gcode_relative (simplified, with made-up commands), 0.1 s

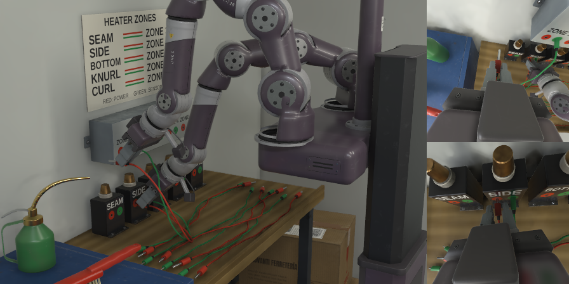R 544 88 71, 68 9 -73, 14 -99 1, 22. L 453 272 258, 69 0 -73, 1 -100 1, 13. Base. Camera -486 1351 680, 52 -82 -26, -85 -53 -1

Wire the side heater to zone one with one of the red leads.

T1 G91 G1 X-0.8 Y0.1 Z0.5 A0.0 B0.0 C0.0 S27.3
T2 G91 G1 X-0.9 Y0.1 Z0.4 A0.0 B0.0 C0.0 S0.3
